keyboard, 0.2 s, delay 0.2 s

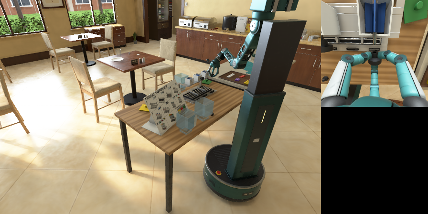R 499 682 1767, -12 99 12, 96 9 25, 16, tips 0 -16 152, 15 8 151, -15 8 152. Base. Camera 1613, -1 51 86, 100 2 0

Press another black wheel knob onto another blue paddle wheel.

> x15
